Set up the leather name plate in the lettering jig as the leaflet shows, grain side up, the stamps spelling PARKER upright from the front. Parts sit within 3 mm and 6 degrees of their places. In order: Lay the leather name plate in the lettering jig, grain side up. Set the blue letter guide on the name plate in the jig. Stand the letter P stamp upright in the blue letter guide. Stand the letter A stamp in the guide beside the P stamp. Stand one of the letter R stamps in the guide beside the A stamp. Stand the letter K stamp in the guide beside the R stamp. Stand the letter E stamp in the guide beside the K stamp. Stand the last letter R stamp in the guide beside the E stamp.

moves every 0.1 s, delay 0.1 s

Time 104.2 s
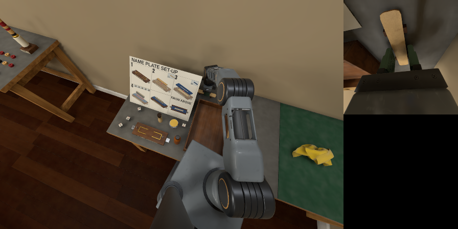C565 R561691386513599495535500594029e551593318 E531565

hold
R501493498
R502485494500500500493
R505475483500500500504
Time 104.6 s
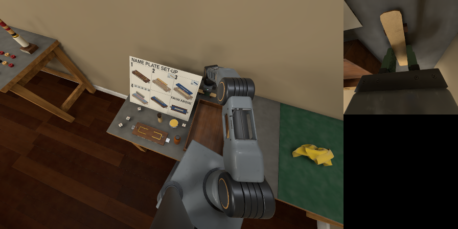C565 R561689385513599495535500594028e552592318 E531565

R508468472500500500500
R508463463501500500500
R505461457
R501461452500500500500
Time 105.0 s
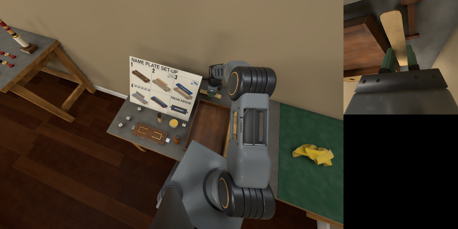C565 R564676373513599497535498594028e553574312 E531565

R497464450500500500500
R489470449501500500500
R481474448
R472481450501499500500
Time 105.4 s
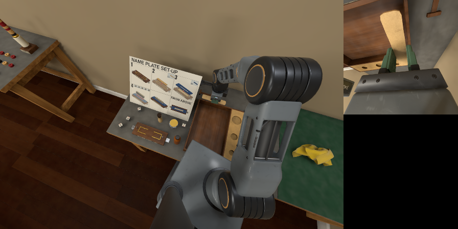C565 R561662352513599499535496594028e552553297 E531565

R465487454
R457492458
R452495462500500500500
R448498467501500500500
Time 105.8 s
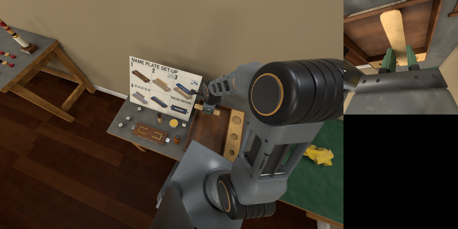C565 R545657333514599500534495594028e546541282 E531565

R446500471
R444502476501500501500
R442503479
R442505482501500500500
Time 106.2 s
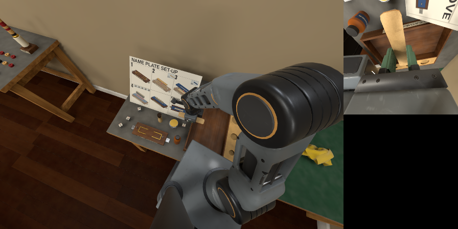C565 R522657322514599503534493594028e536539275 E531565

R441507484
R440509486
R440512487501499500500
R441516489
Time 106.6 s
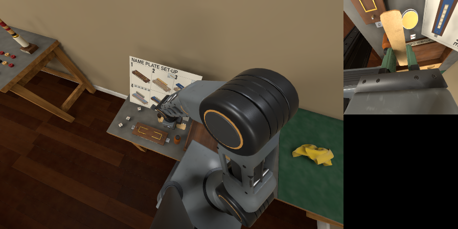C565 R498660315515599504534491594028e524542274 E531565

R442520490501500501500
R446527492
R450534493
R460542494501500500500
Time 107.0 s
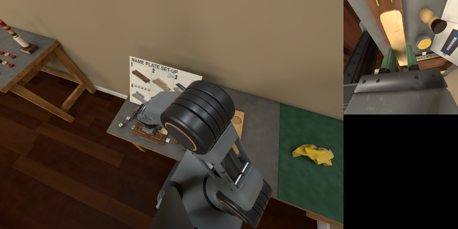C565 R475669311515599505534490594028e509551276 E531565

R472544496
R484538497
R493526499
R498513500
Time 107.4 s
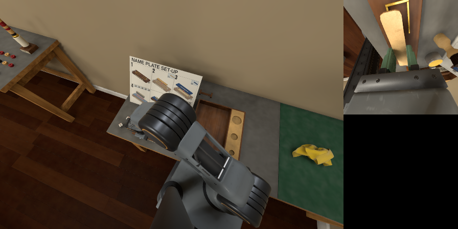C565 R465685310515599506534489594028e496565279 E531565

hold
R500501500
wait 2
R502500504501500500500
R504501508502501499500
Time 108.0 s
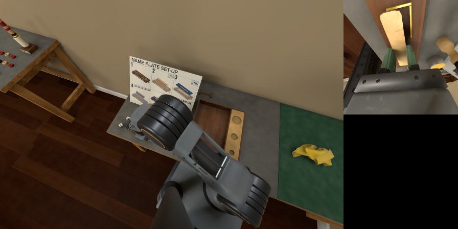C565 R464687310515599506534489594028e495567280 E531565

R504502507502501499500
R502503504502501499500
R501503502
R501503502
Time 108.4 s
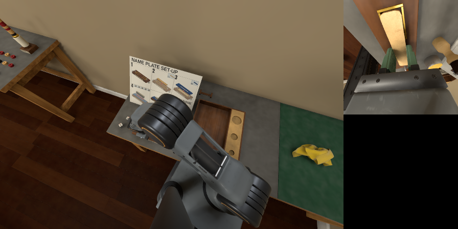C565 R466688312516598508535486593028e495568281 E531565

R501503501
R501502499
R501501498
R501501497
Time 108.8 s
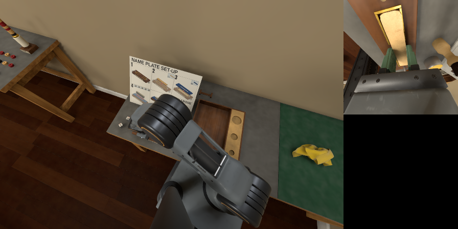C565 R466689313516598509535486593028e494569281 E531565

R501501498496500501500
R500502499492500502500
R500503499491500502500
R500503500491500502500
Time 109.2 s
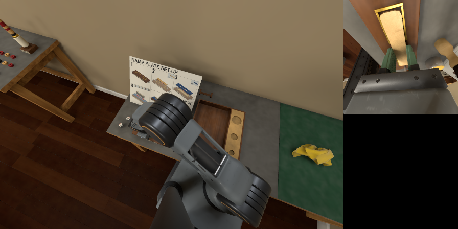C565 R466690312515599503535492593028e495569282 E531565

hold
hold
hold
R500501500500500500513
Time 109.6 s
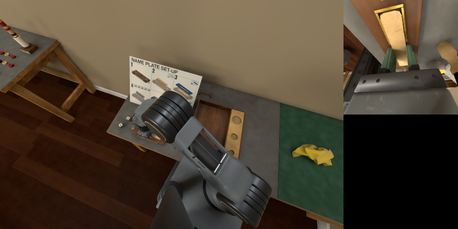C565 R466690312513599495535500594028e496571284 E531565

hold
hold
hold
hold
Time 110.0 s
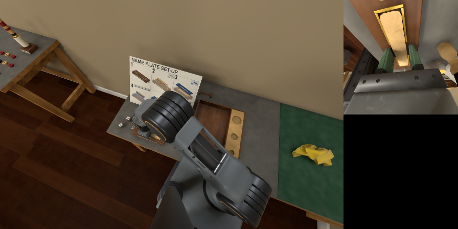C565 R466691312513599495535500594041e496571285 E531565

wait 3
R501493500
R504485499500502500500
R514477499501508500500
R525472498502514500500
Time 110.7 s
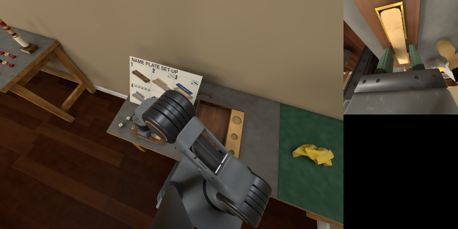C565 R467688312513599495536500593041e497568284 E531565

R535464498503520500500
R542460497504524501500
R546457497504527501500
R547457497503527501500
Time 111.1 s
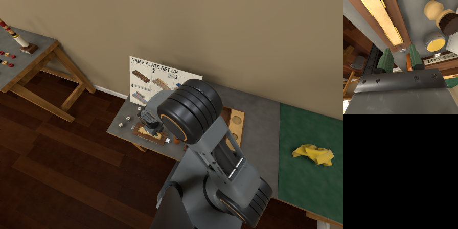C565 R480674311511599496560497580041e509554280 E531565

R546457497503527500500
R545457497503527500500
R546457497502527501500
R546457497502527502500
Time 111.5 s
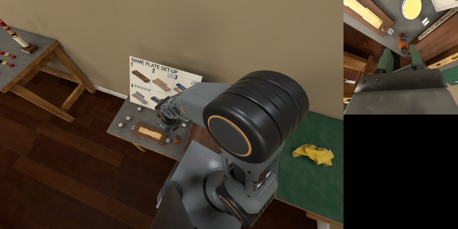C565 R500655310508600498586495551041e527539270 E531565

R546458497502527501500
R546458497502528501500
R546457497502528501500
R546457497502527501500
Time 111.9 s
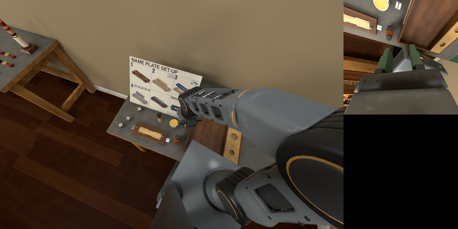C565 R519637309503600499599497513041e544531252 E531565

R544460497501526501500
R539465498500523501500
R530474500500518501500
R520484500500512500500
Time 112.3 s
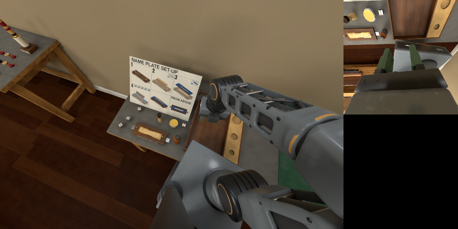C565 R537621307500600500597500476041e551530234 E531565

R509492500500506499500
R503497500
hold
hold
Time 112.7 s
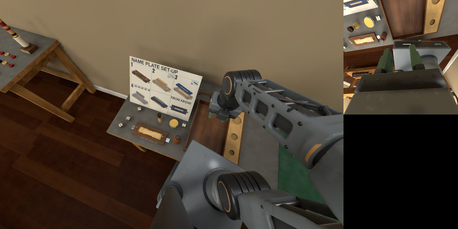C565 R543616307500600500594500466041e551531231 E531565

hold
B500500502
B499500507
B497500514
B496500521
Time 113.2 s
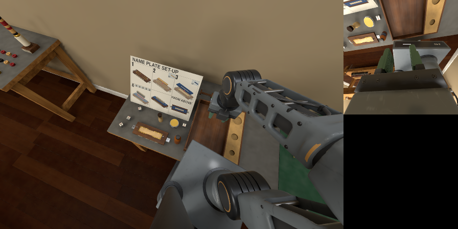C565 R543616307500600500594500466041e551531231 E531565

B495500527
B494500532
B493500537
R499500500 B491500542
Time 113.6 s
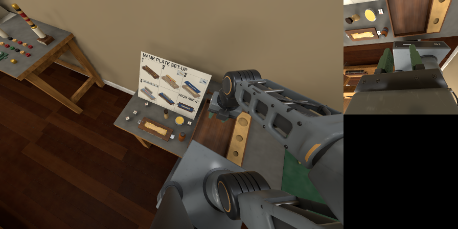C565 R543616307500600500594500466041e551531231 E531565

B490500547
B490500552
B489499557
B488499561
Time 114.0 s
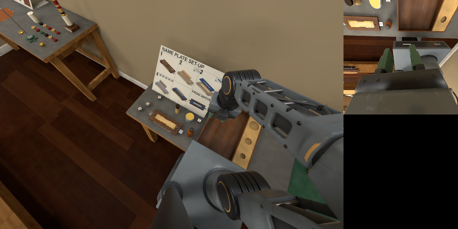C565 R543616307500600500594500466041e551531231 E531565

B487499565
B486499568
B486499572
B485499575
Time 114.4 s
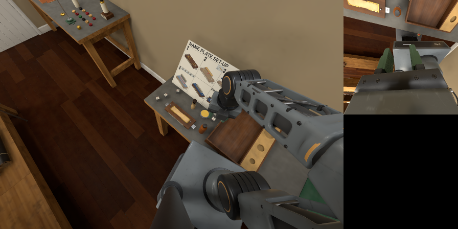C565 R543616307500600500594500466041e551531231 E531565

B485499578
B484499582
B483499584
R500500500 B482498586
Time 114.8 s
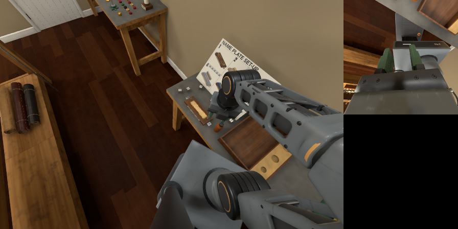C565 R543616307500600500594500466041e551531231 E531565

B483498587
B483498589
B483498587
B482498588
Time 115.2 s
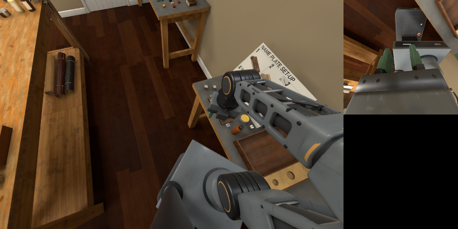C565 R542616307500600500594500466041e551531231 E531565

B483498588
B483498588
B483498587
B483498585
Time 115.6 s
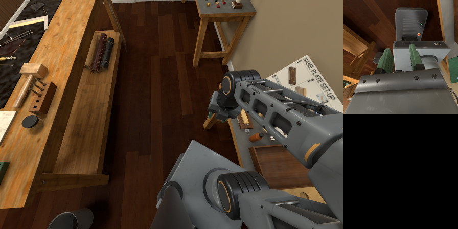C565 R542616307500600500594500466041e551531231 E531565

B483498583
B483498582
B484498580
B485498577
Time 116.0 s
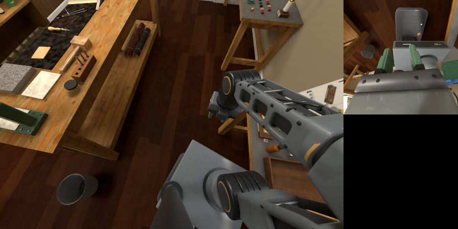C565 R542616307500600500594500466041e551531231 E531565

B486498573
B486499570
B487499566
B488499564
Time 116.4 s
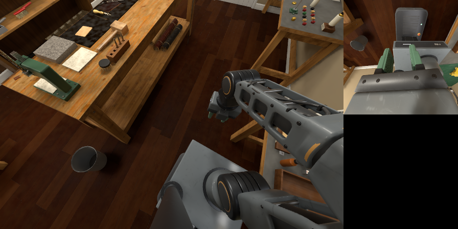C565 R542616307500600500594500466041e551531231 E531565

B488499560
B489499554
B490499551
B492499545
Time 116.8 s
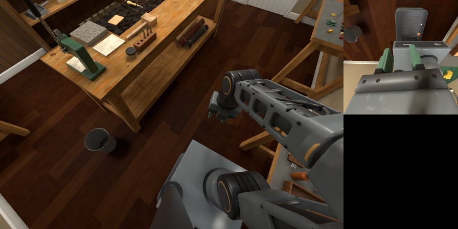C565 R542616307500600500594500466041e551531231 E531565

B493499540
R501500500 B493499535
B494499531
B495499524
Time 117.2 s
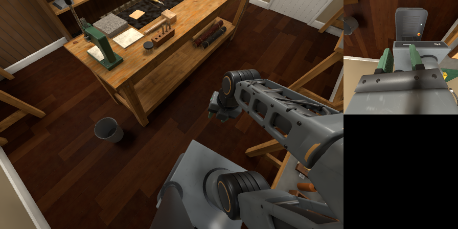C565 R543616307500600500594500466041e551531231 E531565

B497499518
B498499513
B499499508
B501499503
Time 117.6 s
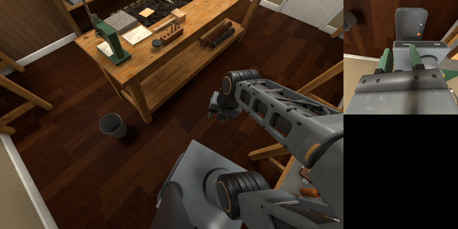C565 R543616307500600500594500466041e551531231 E531565

B504499500
R501500501 B508499499
B513499499
B517499499
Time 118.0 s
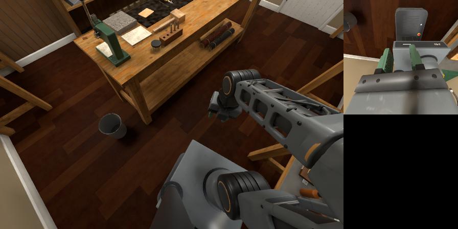C565 R543616307500600500594500466041e550531230 E531565

B522499500
B526499501
B530500502
B534500502
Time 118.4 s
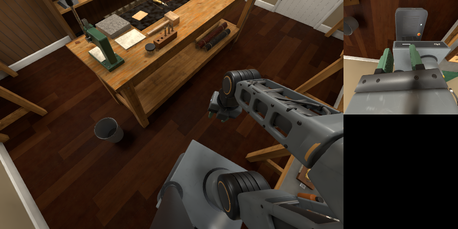C565 R543616307500600500594500466041e550531230 E531565

B538500500
B542500499
B545500499
B549500497
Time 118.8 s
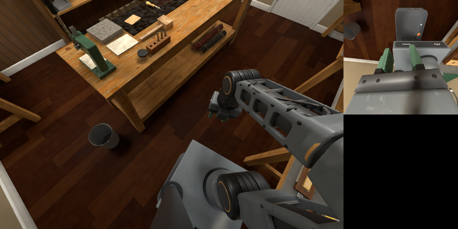C565 R543616307500600500594500466041e549531229 E531565

B552501496
B557501495
B560501493
B562501490
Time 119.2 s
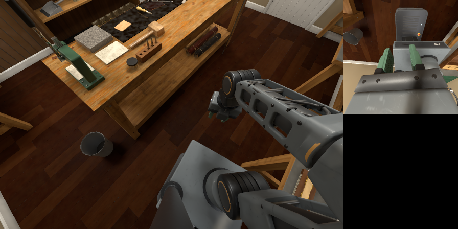C565 R543616307500600500594500466041e549531228 E531565

B564501489
B567500486
B569500485
B571500486
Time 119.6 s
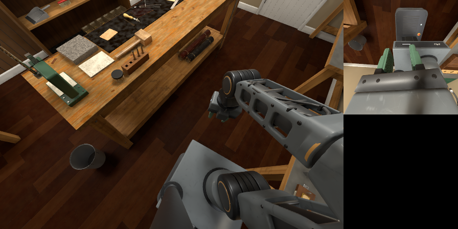C565 R543616307500600500594500466041e549531228 E531565

B573500486
B574500483
B576499483
B575499484
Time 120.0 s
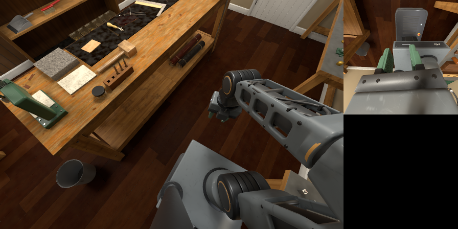C565 R543616307500600500594500466041e548531227 E531565

B578499485
B578500485
B578499484
B578499483
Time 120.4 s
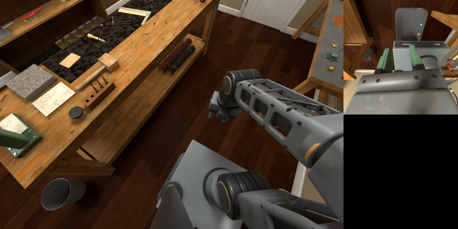C565 R543616307500600500594500466041e548531227 E531565

B579499483
B578499485
B576499485
B576499485
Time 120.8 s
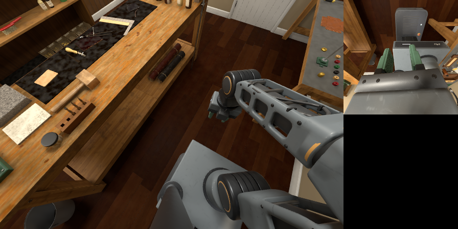C565 R543616307500600500594500466041e548531227 E531565

B574499485
B573499485
B570499487
B569499487
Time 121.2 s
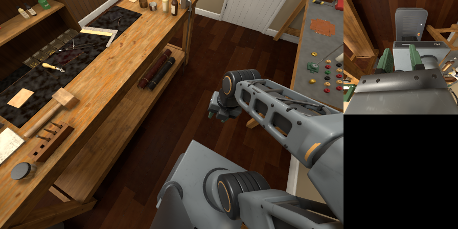C565 R543616307500600500594500466041e549531228 E531565

B566499487
B565499488
B562499488
B559499489
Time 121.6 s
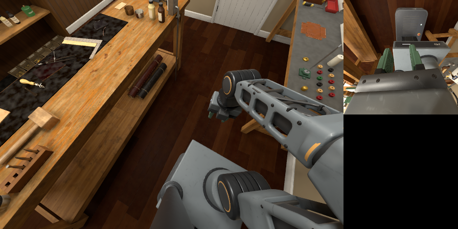C565 R543616307500600500594500466041e549531228 E531565

B556500489
B553500491
B550500490
B545500490
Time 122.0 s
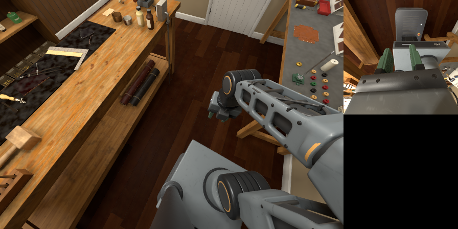C565 R543616307500600500594500466041e549531228 E531565

B542500491
B538500491
B534500492
B530500494
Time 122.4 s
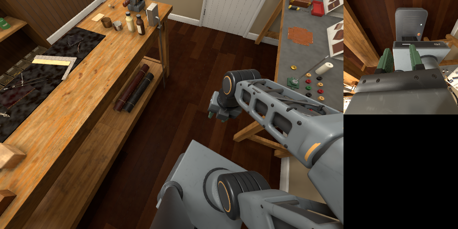C565 R543616307500600500594500466041e550531229 E531565

B526500495
B521500496
B517500496
B513500497
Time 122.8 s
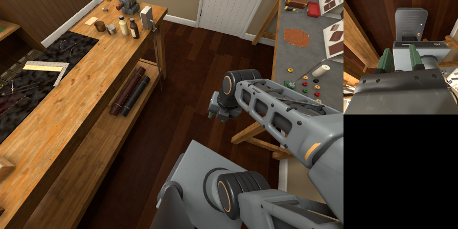C565 R543616307500600500594500466041e550531230 E531565

B508500498
B504500499
hold
hold
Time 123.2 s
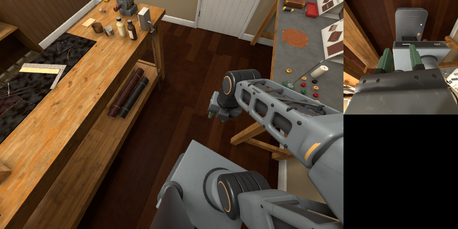C565 R543616307500600500594500466041e551531231 E531565

hold
B500500499
B501500497
B503500493
B505500489
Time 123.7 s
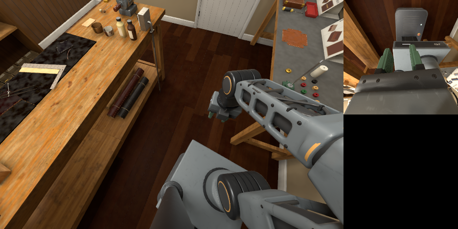C565 R543616307500600500594500466041e551531231 E531565

B507500484
B509500480
B511500476
B513500473
